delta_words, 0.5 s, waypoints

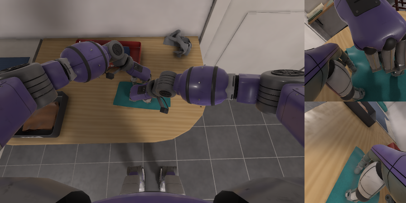R -52 616 278, 1 99 17, -99 0 10, 27, tips 15 18 125, 15 75 125, 6 44 74, -10 40 66. L -45 616 354, 0 100 -3, -99 1 10, 27, tips 14 -18 125, 15 -76 126, 6 -44 74, -10 -40 66. Base. Head 0 66. Camera 639, 0 91 41, 100 0 0

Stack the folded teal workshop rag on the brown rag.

R right 1 down 7 near 1 tipaway 0 close 1t499500500i500501500m500500500r500500500 L down 7 near 1 tipaway 0t500500500i500500500m500500500r500500500 B500500500 E500499
